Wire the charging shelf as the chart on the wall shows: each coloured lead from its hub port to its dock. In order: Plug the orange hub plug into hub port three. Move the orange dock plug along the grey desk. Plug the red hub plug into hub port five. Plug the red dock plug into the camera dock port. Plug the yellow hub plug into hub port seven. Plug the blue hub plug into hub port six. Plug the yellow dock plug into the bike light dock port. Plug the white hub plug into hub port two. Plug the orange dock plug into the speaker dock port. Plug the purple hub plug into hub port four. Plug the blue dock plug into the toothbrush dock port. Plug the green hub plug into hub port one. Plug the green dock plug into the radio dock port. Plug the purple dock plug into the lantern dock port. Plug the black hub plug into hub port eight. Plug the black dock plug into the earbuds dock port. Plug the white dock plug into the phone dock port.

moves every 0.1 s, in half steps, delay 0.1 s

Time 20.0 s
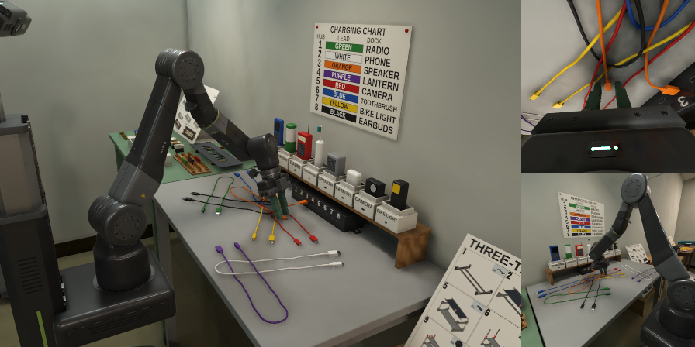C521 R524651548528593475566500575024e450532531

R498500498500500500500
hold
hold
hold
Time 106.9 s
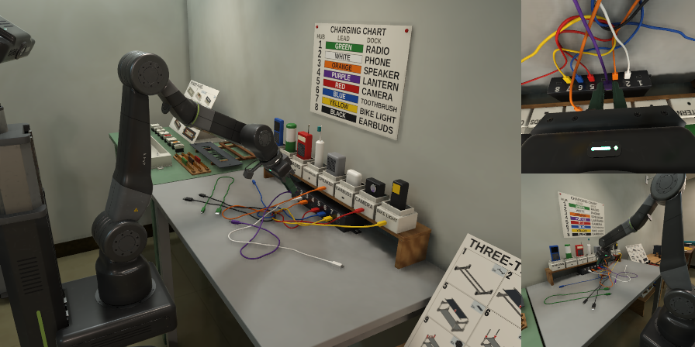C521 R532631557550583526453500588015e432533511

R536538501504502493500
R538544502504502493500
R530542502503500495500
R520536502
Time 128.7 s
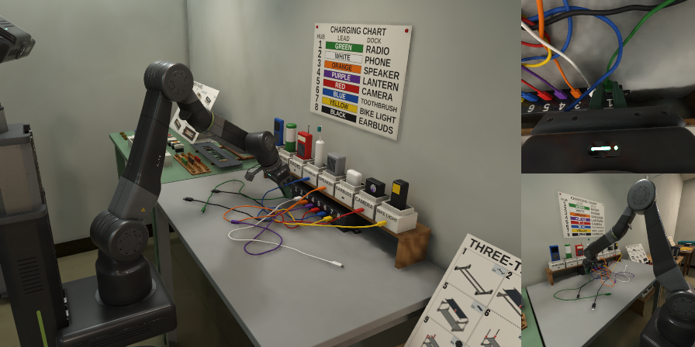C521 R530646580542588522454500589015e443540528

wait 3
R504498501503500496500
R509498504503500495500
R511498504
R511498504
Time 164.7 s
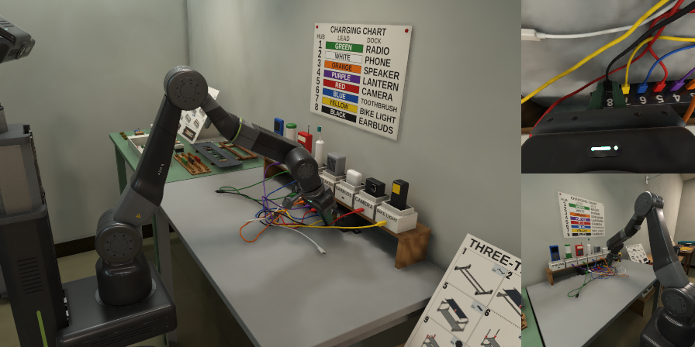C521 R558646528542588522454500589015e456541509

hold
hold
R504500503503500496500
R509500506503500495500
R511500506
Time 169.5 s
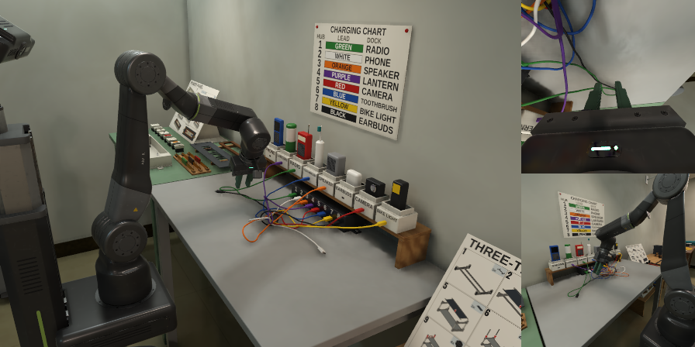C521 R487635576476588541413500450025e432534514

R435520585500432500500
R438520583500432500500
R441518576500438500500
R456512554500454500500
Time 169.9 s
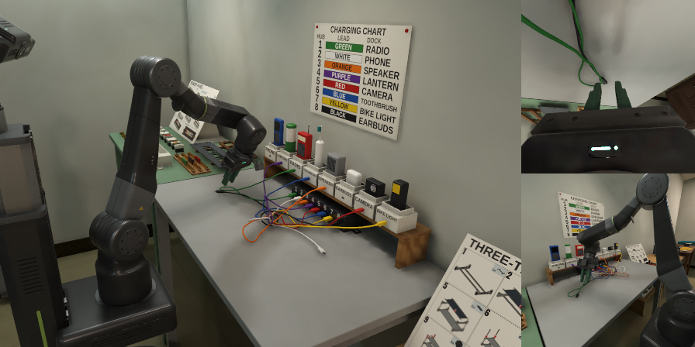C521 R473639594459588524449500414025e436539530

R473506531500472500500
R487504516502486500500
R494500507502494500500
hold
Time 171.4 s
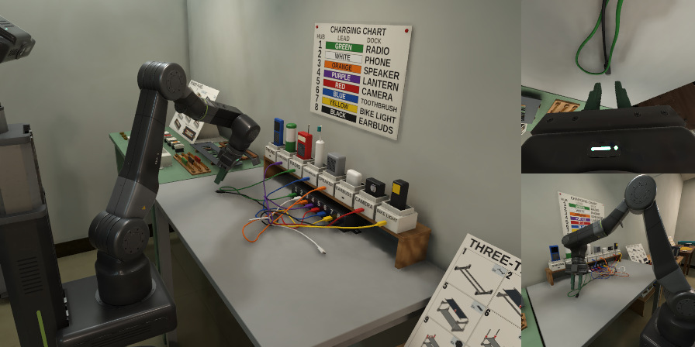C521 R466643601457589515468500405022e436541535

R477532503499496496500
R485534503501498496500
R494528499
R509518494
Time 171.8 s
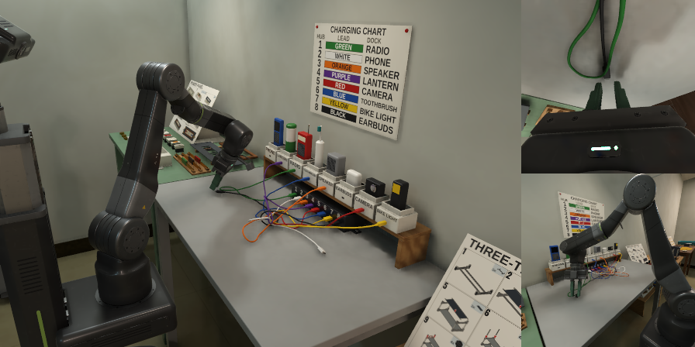C521 R462650602458590513470500405022e436542538

R518508492500500500500
R522502490
R522500490
R522498492
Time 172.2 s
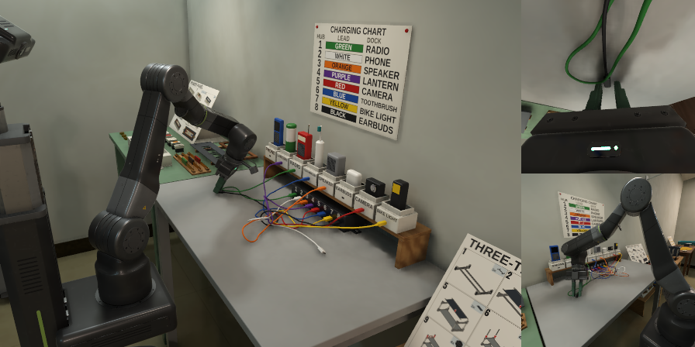C521 R467651600458590513470500405022e438543539

R516498493
R507498495
hold
hold
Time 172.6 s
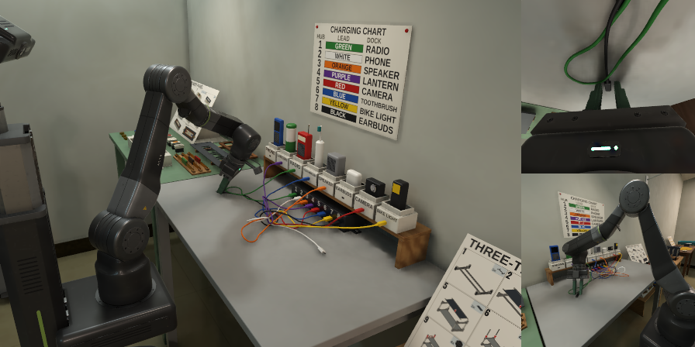C521 R469651600458590513470500405022e439544539

R498498498500500500478
hold
hold
hold
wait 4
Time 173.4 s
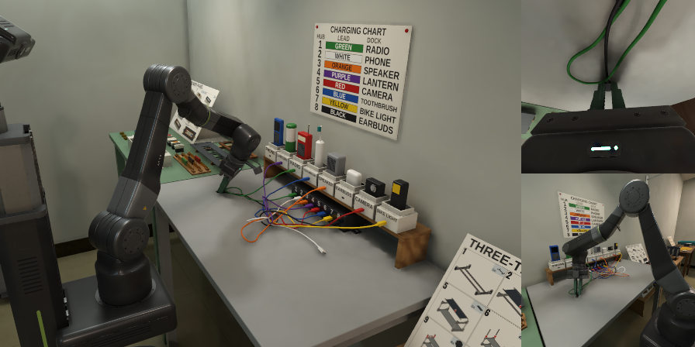C521 R469651600458590513470500405011e439543539

R488496477500506500500
R479490455500516500500
R473484431500528500500
R474482417500540500500
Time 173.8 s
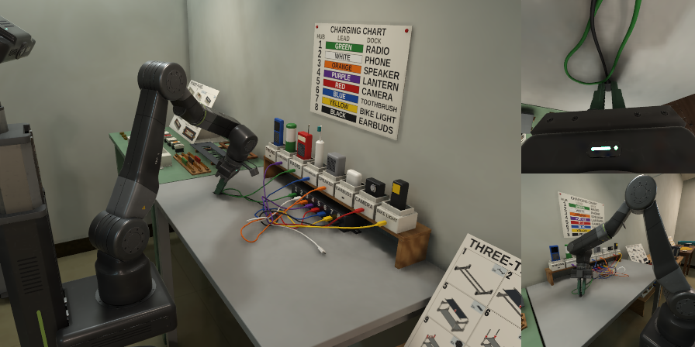C521 R466649591460590518458500409011e435539530

R484480411500552500500
R494480409500562500500
R506478411500566500500
R516476413500564500500
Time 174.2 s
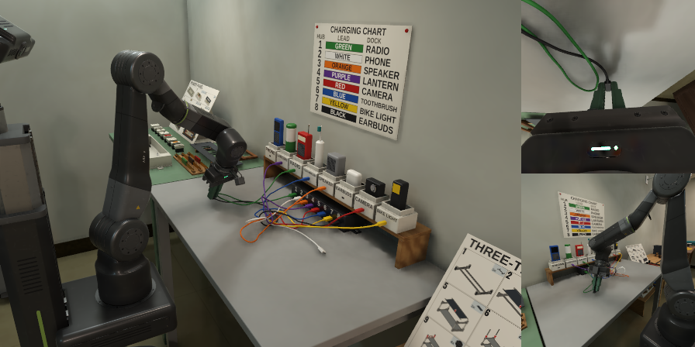C521 R464645572472590534423500436011e423532510

R524474415500564500500
R532472415500566500500
R538470416500566500500
R542470417500564500500
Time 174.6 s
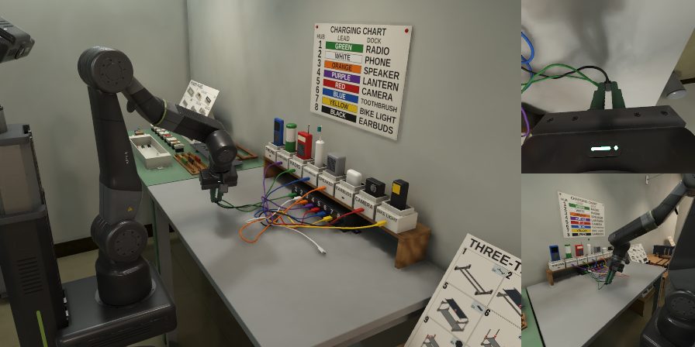C521 R471639553492589545402500481011e409530495

R548470418498564500500
R554468419498562500500
R557468420500560500500
R561468423500556500500
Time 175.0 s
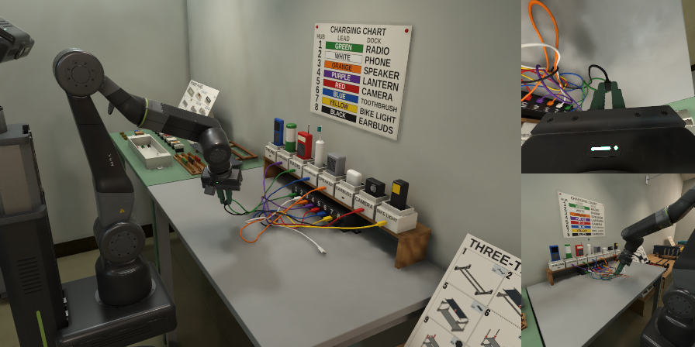C521 R482632535513589544404500528011e398530490

R564470428498554500500
R565474434498550500500
R566476440498546500500
R566478446498542500500
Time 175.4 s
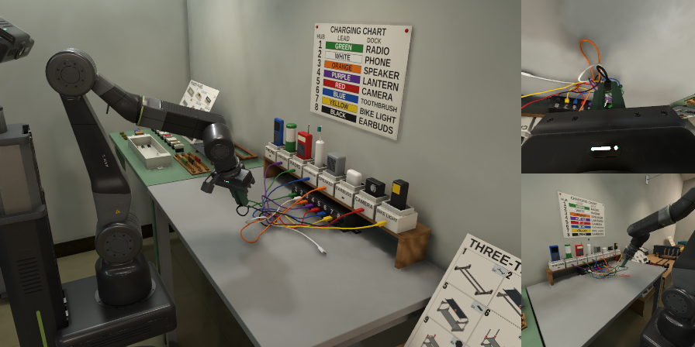C521 R495626520528589536422499562011e397530491

R565478452498538498500
R564482456498534498500
R562484458500532500500
R559484461500530500500
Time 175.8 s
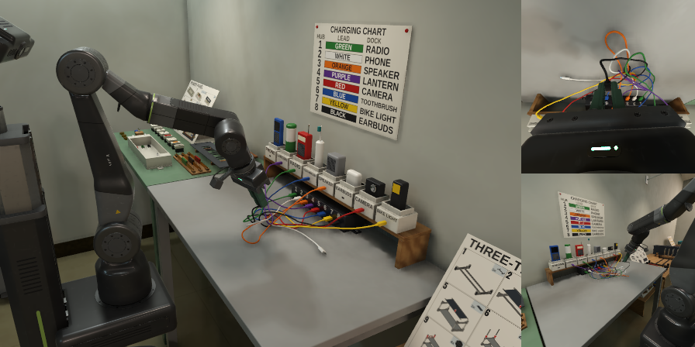C521 R509622510537589527441499581011e404530494

R550486467498526498500
R535490477498518498500
R519494488500510500500
hold
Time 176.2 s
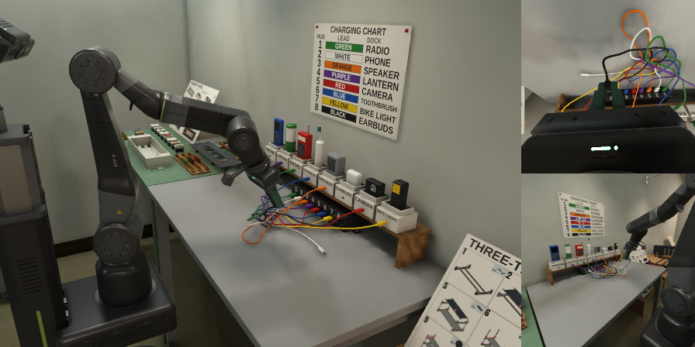C521 R517620505541589521453500589011e409530495

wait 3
R500500502
R499500504
hold
hold
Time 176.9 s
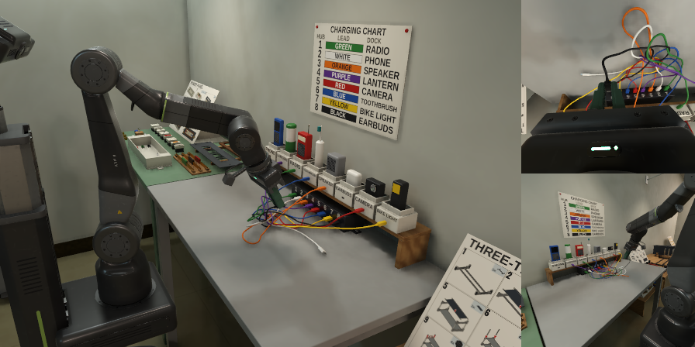C521 R518620505541589521454500589011e409530495

hold
R515498489
R529496477
R539498469
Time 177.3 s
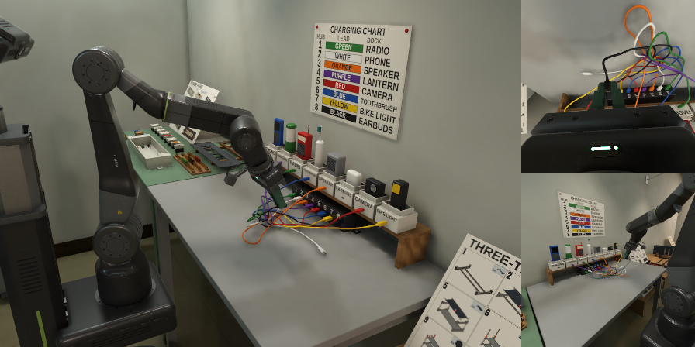C521 R521620503541589522454500589011e412530495

R542496466
R544496464
R545496469498500498500
R551496480
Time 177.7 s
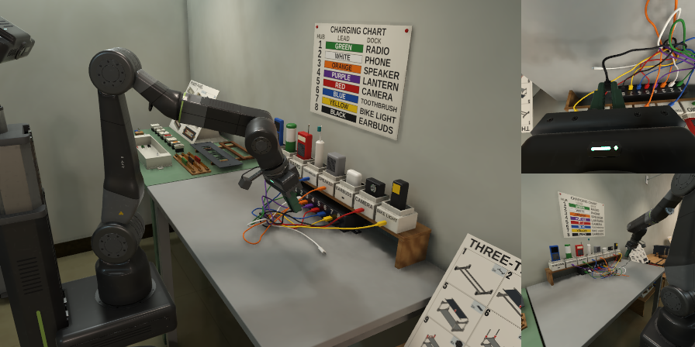C521 R531619495541589521453500588011e422530495

R556496495
R553498521
R546498544
R541498560
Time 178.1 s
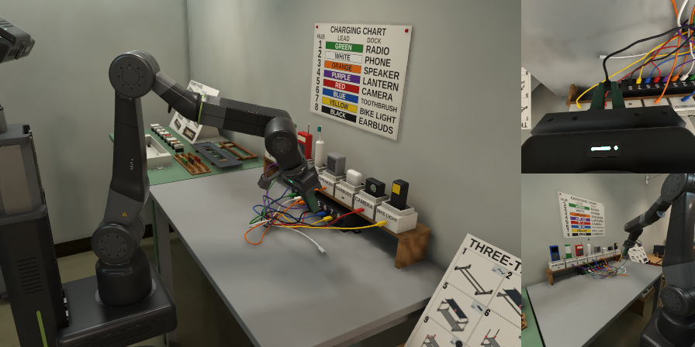C521 R542619499541589521454501589011e432532497

R538500563
R536504563
R532508560
R529512555
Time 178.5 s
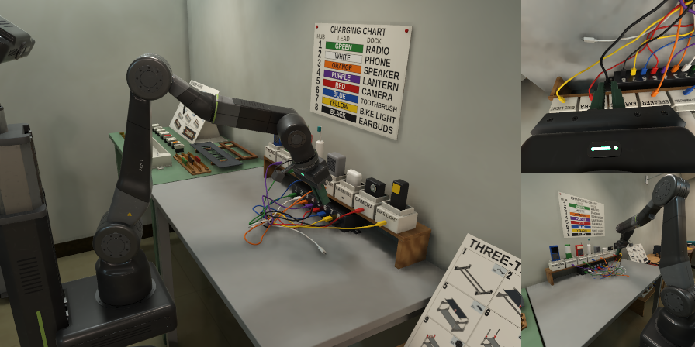C521 R551620513541589521454501589011e440534501

R526514550
R525516546
R524516540
R523512527
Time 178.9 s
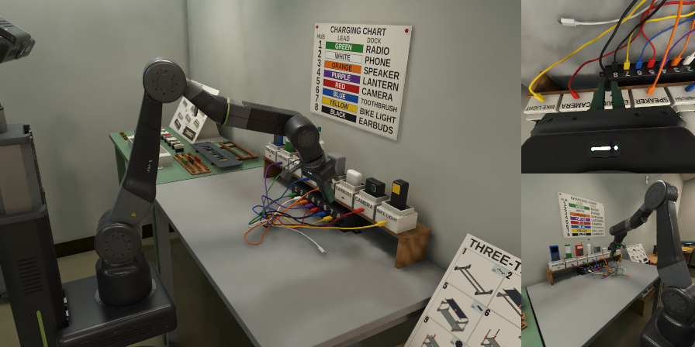C521 R557624523541589521454501589011e446537505

R517506516
R509500506
R502498502
hold
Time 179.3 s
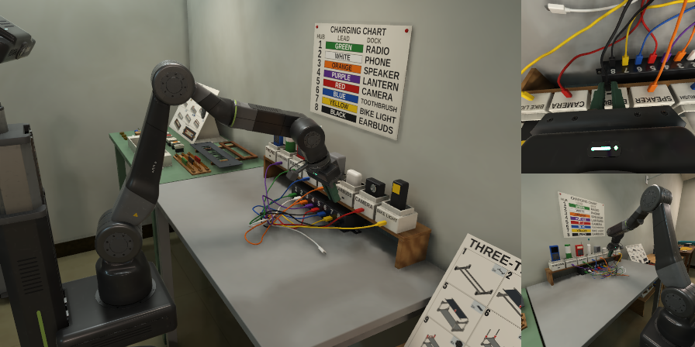C521 R559624525541589521454501589011e449538506

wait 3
R498496498
R496496497
hold
hold
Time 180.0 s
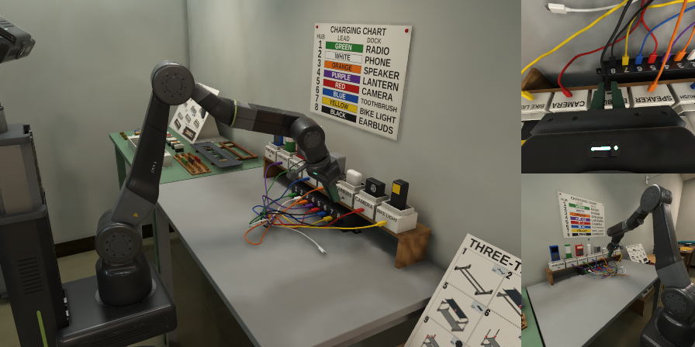C521 R559624525541589521454501589011e449538506

hold
R505498503499500504500
R511498506497500505500
R513500507497500504500
R509498506
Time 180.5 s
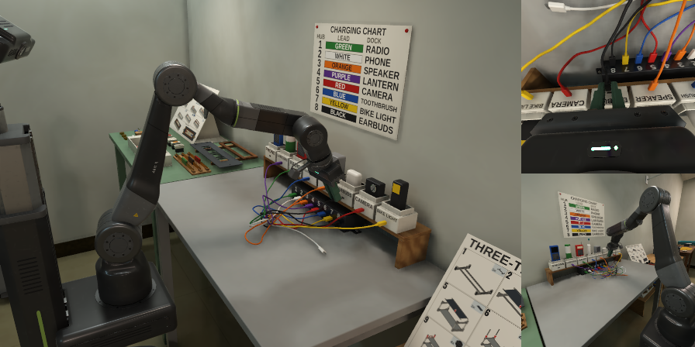C521 R561624526539590520453501589011e452539507

R509498506
R511498506
R515498507
R518498510
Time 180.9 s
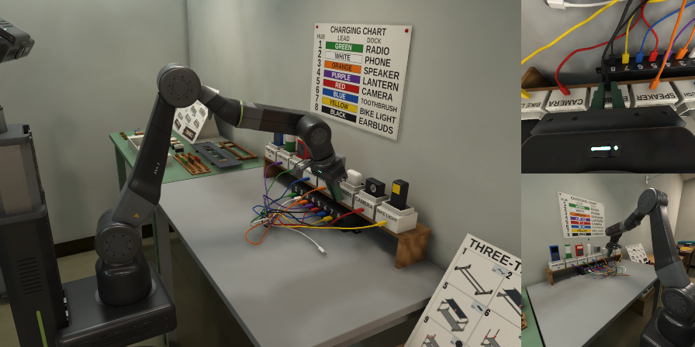C521 R562624526537591519453500589011e453540507

hold
hold
hold
R505498503
R500498500
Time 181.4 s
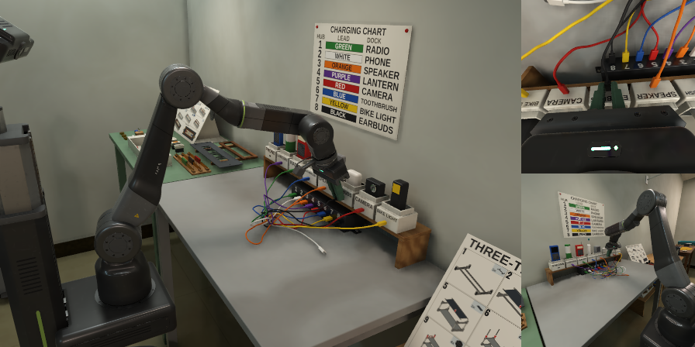C521 R563624527537591519454500589011e454540508

R498498500
R496498499
hold
hold
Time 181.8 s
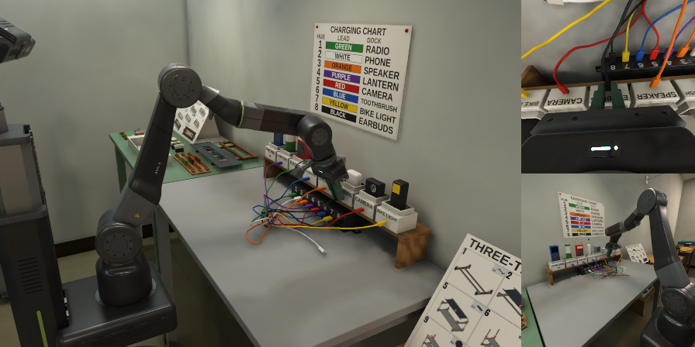C521 R563624527539590520454501589011e453540507

R498498500
R500498500500500500510
hold
hold
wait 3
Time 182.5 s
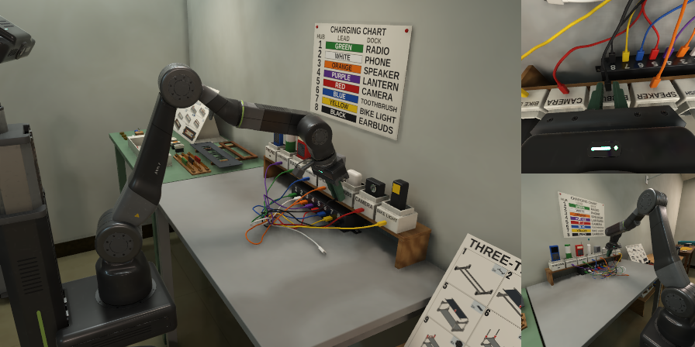C521 R563624527539590520454501589021e453540507

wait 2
R487480493
R473464484500504500500
R462470468500524502500
R457490452499546506500
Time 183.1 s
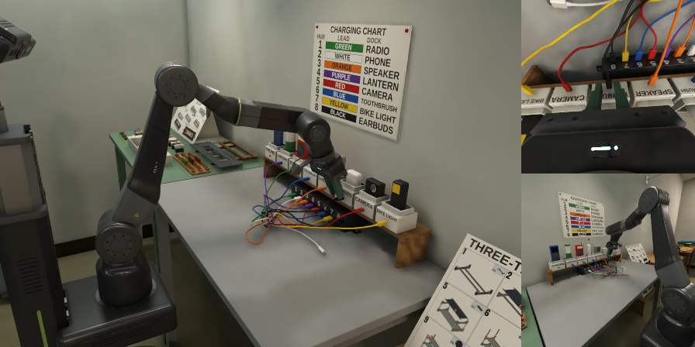C521 R559620524539590518457501590021e447537506

R456502446499558506500
R456510444499562506500
R456514444499562506500
R456514444501562506500
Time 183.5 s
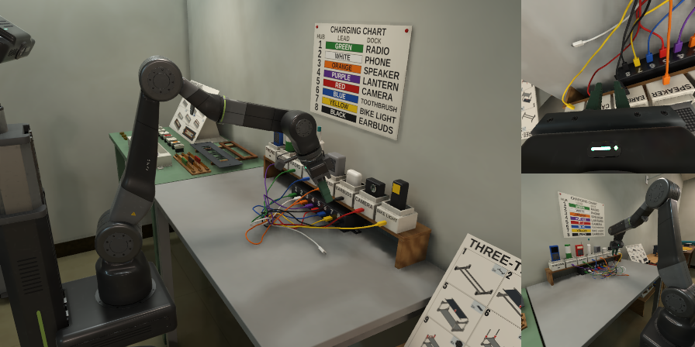C521 R550621512539592500499500600021e440535504

R458516446501562506500
R464520450503564507500
R476532458503564507500
R495544466503562507500
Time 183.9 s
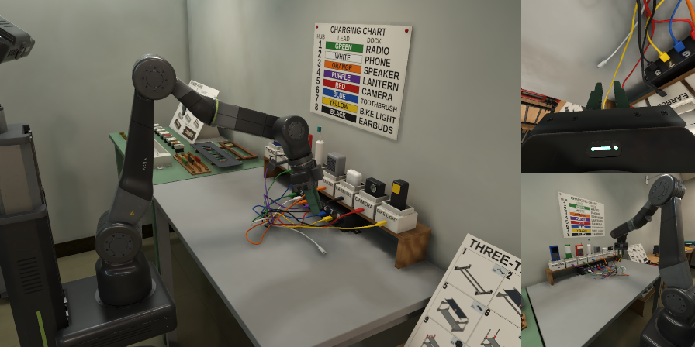C521 R542625501531594485546499589021e440535503

R514560480503558507500
R530566492503552505500
R529552500504536503500
R518530502502520500500
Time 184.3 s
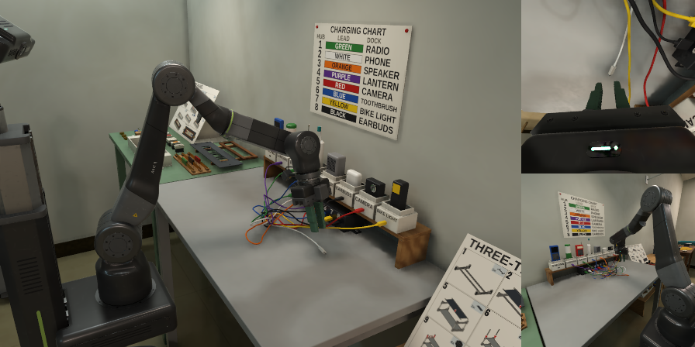C521 R546638497518595477577500563021e455540506

R508512502
R504504501500502500500
hold
R498500500
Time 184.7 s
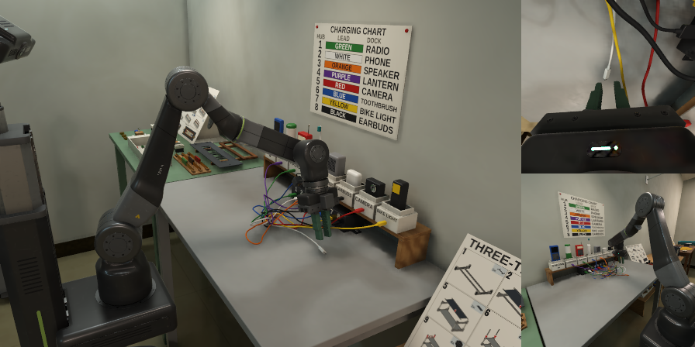C521 R548641497517596476581500558021e458542507

R498498500500500498500
R498498500
hold
R498500502500500500504
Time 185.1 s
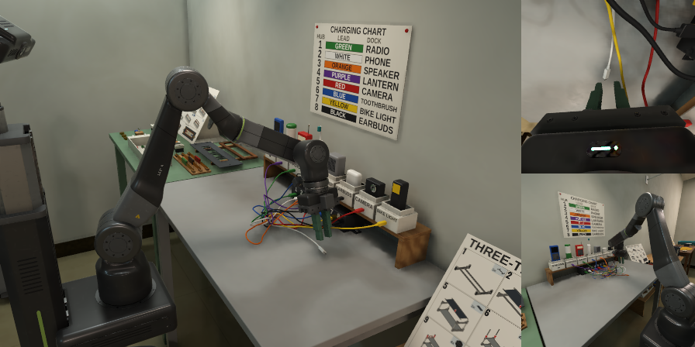C521 R548641497517596476581500558021e457542507

R498510502
R496522501500502500500
R496532501
R498534502
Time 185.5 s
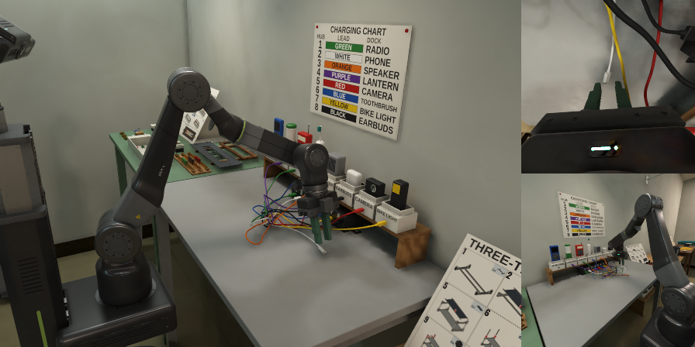C521 R548646498517596476582500558025e459543508

R498528500498500500500
R498518500
R498508500
hold
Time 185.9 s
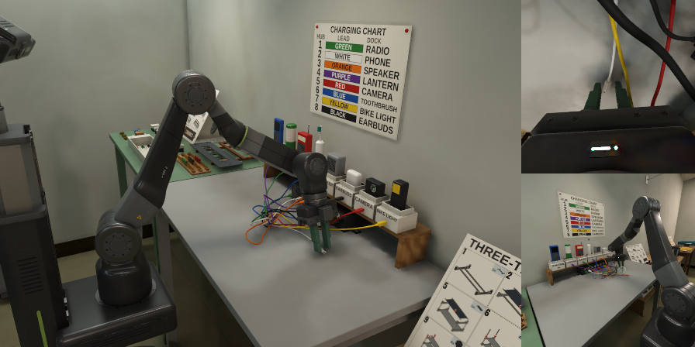C521 R548651498517595475582500558025e461544508

hold
R498500502500500500475
hold
R498498500
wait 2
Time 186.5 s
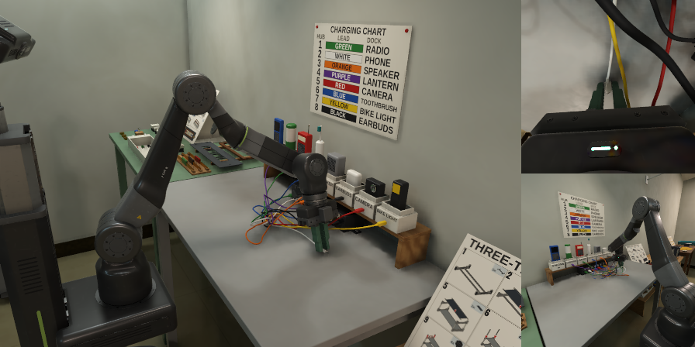C521 R548651498517595475582500558013e462544508

hold
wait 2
R493496482
R489494465
R487494452500504498500
